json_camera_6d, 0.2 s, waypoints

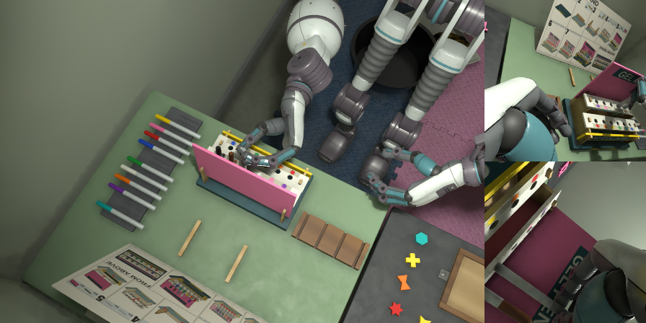R 12 -18 1007, -89 39 -25, 46 83 -32, 6, tips 22 43 153, 30 70 155, 6 70 154. L 318 12 1051, -65 -38 66, 51 -86 0, 40, tips 21 -28 153, 30 -88 155, 6 -88 154. Camera 1147, -1 -37 -93
{"right": {"position": [0.012, -0.018, 1.007], "rotation": [-0.081, 0.396, 0.915, 0.455, 0.831, -0.320], "gripper": 0.006, "thumb": [0.022, 0.043, 0.153], "index": [0.030, 0.070, 0.155], "middle": [0.006, 0.070, 0.154]}, "left": {"position": [0.318, 0.012, 1.051], "rotation": [-0.569, -0.336, -0.751, 0.509, -0.861, 0.000], "gripper": 0.040, "thumb": [0.021, -0.028, 0.153], "index": [0.030, -0.088, 0.155], "middle": [0.006, -0.088, 0.154]}}

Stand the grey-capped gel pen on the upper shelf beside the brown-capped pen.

{"right": {"position": [0.012, -0.014, 1.015], "rotation": [-0.080, 0.396, 0.915, 0.455, 0.831, -0.320], "gripper": 0.000, "thumb": [0.024, 0.066, 0.145], "index": [0.030, 0.055, 0.149], "middle": [0.006, 0.062, 0.151]}, "left": {"position": [0.317, 0.011, 1.051], "rotation": [-0.570, -0.339, -0.748, 0.511, -0.860, 0.000], "gripper": 0.040, "thumb": [0.021, -0.027, 0.153], "index": [0.030, -0.088, 0.155], "middle": [0.006, -0.088, 0.154]}}
